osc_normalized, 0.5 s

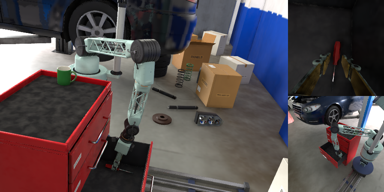R 432 346 47, -9 -22 -97, -99 12 6, 45. Camera 1754 537 1189, -91 -5 -42, -11 99 13

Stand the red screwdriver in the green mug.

[-0.017, -0.036, -0.112, -0.001, -0.006, 0.016, 0.49]
